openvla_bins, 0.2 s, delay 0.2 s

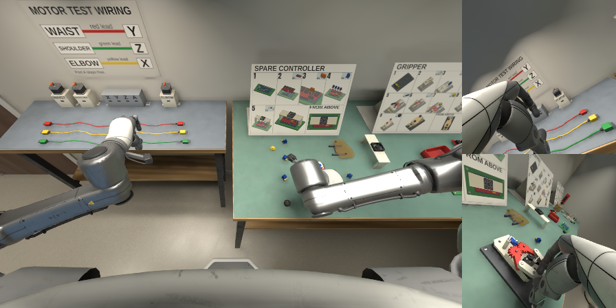R 322 122 689, 11 54 84, 95 -30 7, 0, tips 18 40 121, 19 62 123, 7 49 68, -11 46 61. L -307 -63 641, -9 9 99, 15 98 -8, 12, tips 16 -31 122, 18 -72 123, 6 -47 80, -11 -44 71. Base. Head 0 55. Camera 1532, 0 -57 -82

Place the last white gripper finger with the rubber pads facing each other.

129 128 128 128 128 128 0 128 128 128 128 128 128 128 128 128 128 128 128 128 128 128 128 128 128 29 128 128 128 128 128 128 128 128 128 128 128 128 128 128 128 128 128
